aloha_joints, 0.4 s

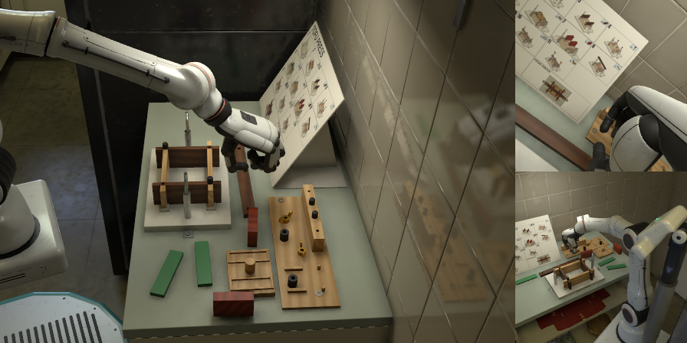R joints 19 5 109 -3 31 -16, 637 -165 95, 3 -1 -100, 97 -26 3, 9, tips 24 45 155, 25 88 157, 9 62 105, -14 57 94, -30 55 84. Torso joints 404. Base. Camera 176 -1131 950, 34 70 -62, 91 -41 3
[0.329, 0.082, 1.910, -0.055, 0.549, -0.271, 0.07, 0.024, 0.045, 0.155, 0.025, 0.088, 0.157, 0.009, 0.062, 0.105, -0.014, 0.057, 0.094, -0.030, 0.055, 0.084, 0.404, 0.000, 0.000, 0.000]

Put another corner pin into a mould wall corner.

[0.456, 0.272, 1.691, 0.339, 0.709, -0.994, 0.07, 0.024, 0.044, 0.155, 0.025, 0.088, 0.157, 0.009, 0.062, 0.106, -0.014, 0.057, 0.094, -0.030, 0.055, 0.084, 0.404, 0.000, 0.000, 0.000]
